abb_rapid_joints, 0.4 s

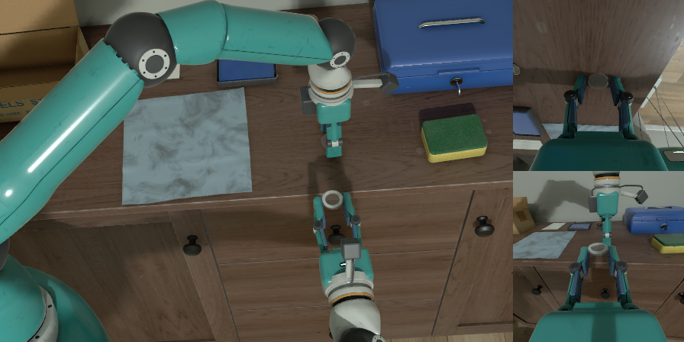R joints -22 94 46 90 64 44, 540 316 65, -9 100 0, 100 9 0, 30. L joints 28 50 63 -21 58 -13, 550 480 14, 0 0 -100, 9 -100 0, 42. Torso joints 520. Camera 494 -264 1080, -6 54 -84, 100 -3 -9
T_ROB_R: MoveAbsJ [-22.4,94.3,46.4,89.7,63.8,44.4], vmax, fine, tool0;
T_ROB_R: g_MoveTo 29.8;
T_ROB_L: MoveAbsJ [28.2,50.2,63.4,-20.7,58.5,-13.5], vmax, fine, tool0;
T_ROB_L: g_MoveTo 41.8;
Set_torso [519.9];

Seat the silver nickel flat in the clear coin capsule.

T_ROB_R: MoveAbsJ [-22.4,94.3,46.4,89.8,63.7,44.3], vmax, fine, tool0;
T_ROB_R: g_MoveTo 21.1;
T_ROB_L: MoveAbsJ [28.6,48.0,63.8,-20.1,58.2,-14.7], vmax, fine, tool0;
T_ROB_L: g_MoveTo 27.9;
